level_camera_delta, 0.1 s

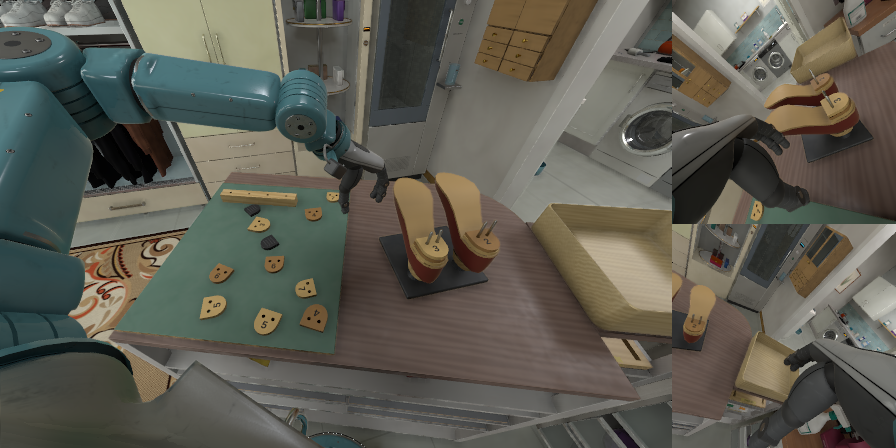R 500 110 72, 0 100 0, 45 0 89, 96, tips 15 -12 123, 21 106 124, 4 106 125. L 52 313 385, 0 100 0, -84 0 -54, 62, tips 15 -9 125, 24 -86 126, 7 -85 126. Base. Head 27 45. Camera 513, 0 70 71, 100 0 0

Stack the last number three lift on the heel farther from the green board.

R500500500500500500500 L448525522500483500501t500500500i500500500m500500500 E499500
